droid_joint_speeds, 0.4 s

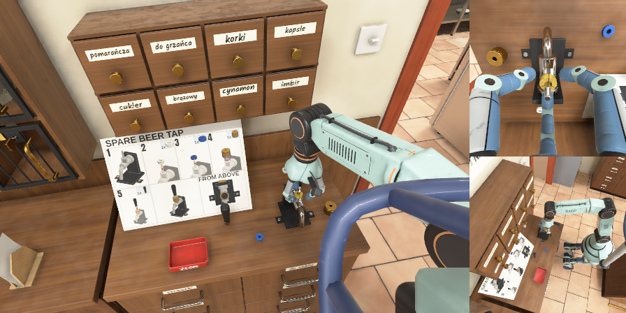R joints -7 6 84 -1 77 -42, 466 48 127, 0 0 -100, 65 76 0, 37, tips 0 -27 147, 23 13 147, -23 13 147. Torso joints 109. Base. Camera 66 345 746, 69 -20 -69, -33 -94 -6

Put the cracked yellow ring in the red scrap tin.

[0.00, 0.00, 0.00, 0.00, 0.00, 0.00, 0.81, 0.000, 0.012, 0.000, -0.011, -0.008, 0.000, 0.010, -0.005, 0.000, 0.000, 0.000, 0.000, 0.000]
